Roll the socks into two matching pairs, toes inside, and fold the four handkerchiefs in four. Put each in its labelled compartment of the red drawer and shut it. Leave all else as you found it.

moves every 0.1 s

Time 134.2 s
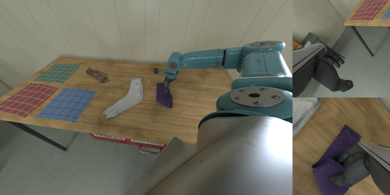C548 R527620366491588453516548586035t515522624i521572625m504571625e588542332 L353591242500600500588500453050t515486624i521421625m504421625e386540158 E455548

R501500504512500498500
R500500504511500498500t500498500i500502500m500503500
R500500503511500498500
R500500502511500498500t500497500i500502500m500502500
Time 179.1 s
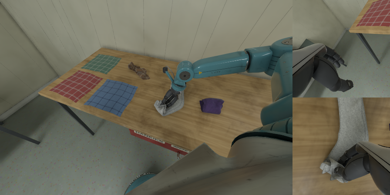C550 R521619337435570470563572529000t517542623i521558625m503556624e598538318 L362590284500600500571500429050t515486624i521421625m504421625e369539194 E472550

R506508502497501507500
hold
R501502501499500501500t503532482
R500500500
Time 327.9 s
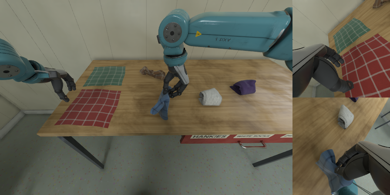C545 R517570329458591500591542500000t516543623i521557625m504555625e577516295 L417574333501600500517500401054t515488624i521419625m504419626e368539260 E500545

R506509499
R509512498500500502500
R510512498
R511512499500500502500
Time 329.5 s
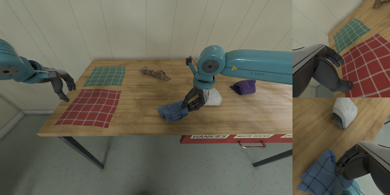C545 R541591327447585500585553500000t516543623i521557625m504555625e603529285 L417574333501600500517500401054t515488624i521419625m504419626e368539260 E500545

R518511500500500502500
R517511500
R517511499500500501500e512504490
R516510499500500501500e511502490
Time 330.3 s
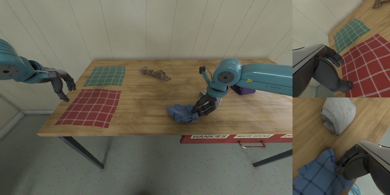C545 R555599327443582500582557500000t516543623i521557625m504555625e613534277 L417574333501600500517500401054t515488624i521419625m504419626e368539260 E500545

R510507499
R507504499
hold
hold
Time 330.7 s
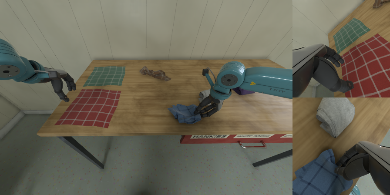C545 R557601327443582500582557500000t516543623i521557625m504555625e614535275 L417574333501600500517500401054t515488624i521419625m504419626e368539260 E500545

hold
Rt503529484i499477489m501490495
R501499501t501516493i499486494m501495497
R502498501t500497500i500499499m500503500
Rt499492502i501501500m500503501
R501499500t499487502i501507500m500508501
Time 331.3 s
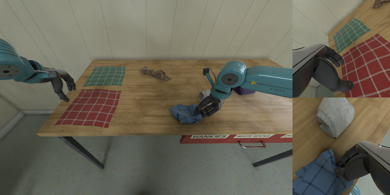C545 R558600327443582500582557500002t515540623i520557625m504557625e614535275 L417574333501600500517500401054t515488624i521419625m504419626e368539260 E500545

R502499500t500491502i501504501m500504501
R502499500t500491500i500507500m500507500
R502499500t500499500i500501500m500501500
R501499500t500495500i500506500m500506500
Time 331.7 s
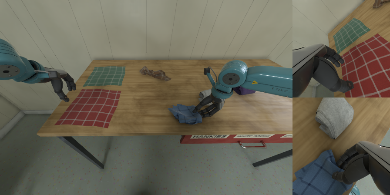C545 R559600327443582500582557500020t515529625i521564625m504564625e615534275 L417574333501600500517500401054t515488624i521419625m504419626e368539260 E500545

R501498500t500499500i500502500m500502500
R502498500t500493500i500507500m500507500
hold
hold
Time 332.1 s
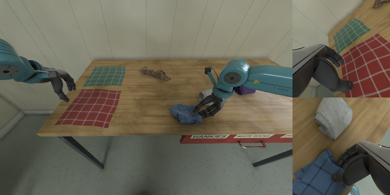C545 R559599327443582500582557500031t515524625i521570625m504570625e615534274 L417574333501600500517500401054t515488624i521419625m504419626e368539260 E500545

R501499500t500499500i500501500m500501500
R504497500t500498500i500502500m500502500
R508494500
R510492500t500496500i500504500m500504500
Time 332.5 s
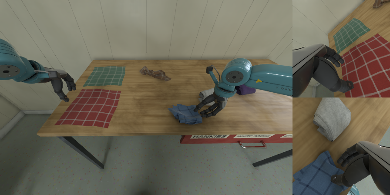C545 R561598327443582500582557500036t515522625i521572625m504572625e616534273 L417574333501600500517500401054t515488624i521419625m504419626e368539260 E500545

R511491500t500498500i500501500m500501500
R511492500t500496500i500504500m500504500
R509491500
R503485501500497496500
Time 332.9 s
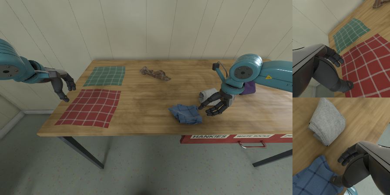C545 R565594327443582500582557500043t515518625i521576625m504576625e618533270 L417574333501600500517500401054t515488624i521419625m504419626e368539260 E500545

R496479502501494491500
R492476503501492488500
R492476502501492488500
R493476502501492488500e484480513
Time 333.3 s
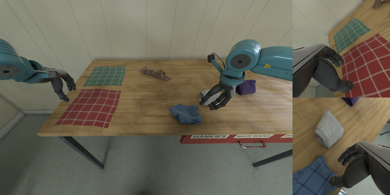C545 R564585327456590496589544509045t514517625i521577625m504577625e613528275 L417574333501600500517500401054t515488624i521419625m504419626e368539260 E500545

R493478502501493489500
R495486502501496493500
R498495501
hold
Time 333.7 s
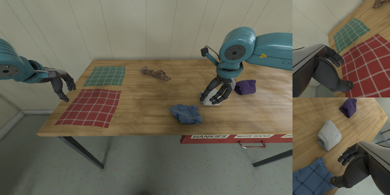C545 R562579328466594495593534516045t514517625i521577625m504577625e609522278 L417574333501600500517500401054t515488624i521419625m504419626e368539260 E500545

hold
R489500504498497497500
R478501509496495493500
R471502513494493491500
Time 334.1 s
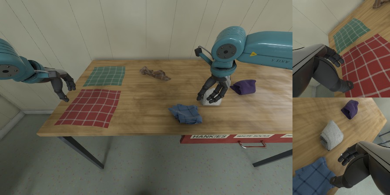C545 R558579330471595491593531518045t514517625i521577625m504577625e604521283 L417574333500600500517500401054t515488624i521419625m504419626e367539260 E500545

R470503513493492490500e457491527
R470504512493492490500e453486523
R470505513494492489500e448485520
R472507512494491488500e447492518
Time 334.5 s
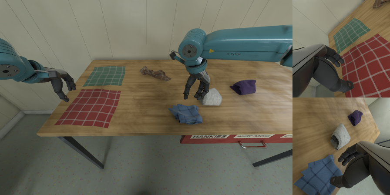C545 R546581335487597478594519527045t514517625i521577625m504577625e584517294 L417574333500600500517500401054t515488624i521419625m504419626e368539260 E500545

R474509511493490488500e449499515
R478511510493490488500e453505512
R481512509493491488500
R485513506493491488500
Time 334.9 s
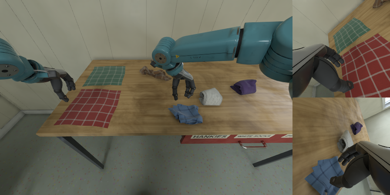C545 R537585339508594467592505539045t514517625i521577625m504577625e563518299 L417573333500600500517500401054t515488624i521419625m504419626e368538260 E500545

R489516504494491489500
R493518502495492491500
R497521501496495493500
R499527500498497496500
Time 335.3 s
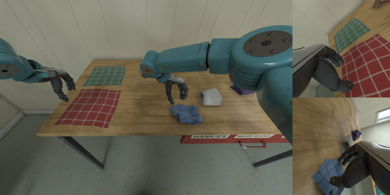C545 R534592340525589461587497548045t514517625i521577625m504577625e552525301 L417573333500600500517500401054t515488624i521419625m504419626e368538260 E500545

R500531500
R500522500
R500511500
R500505500
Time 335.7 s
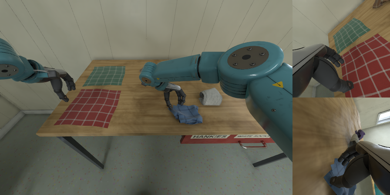C545 R534601339527588461587496550045t514517625i521577625m504577625e550531302 L417573333501600500517500401054t515488624i521419625m504419626e368538260 E500545

R500504500
R500504501
R500504500
R500503500
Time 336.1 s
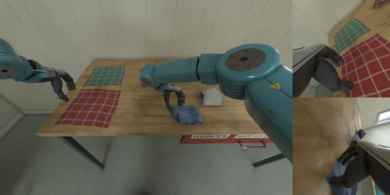C545 R534603340527588461587496549045t514517625i521577625m504577625e550532302 L417573333501600500517500401054t515488624i521419625m504419626e368539260 E500545

Rt501500500
hold
Rt501501500i501499500m500498500
R499503500500498500500t502501500i501498500
R498503500500496500500t501503500i501497500m500497500
R497503499500494500500t502509498i500495499m500498499
